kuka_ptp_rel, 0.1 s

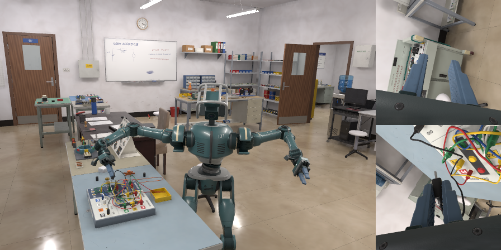R joints 60 105 -68 84 -33 64 51, 393 -549 198, 57 51 -64, -79 12 -61, 12. L joints 77 122 -87 126 -111 11 124, 398 502 233, 94 0 -35, -35 -20 -92, 30. Torso joints 354. Base. Camera 1821 -38 846, -97 -6 -23, -7 100 2

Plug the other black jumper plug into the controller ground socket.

R: PTP_REL {A1 -1.27, A2 0.25, A3 -0.10, A4 -2.06, A5 1.11, A6 0.46, A7 4.56}
R: GRIP(0.0)
L: PTP_REL {A1 0.06, A2 -0.05, A3 -0.03, A4 -0.02, A5 -0.06, A6 0.06, A7 0.05}
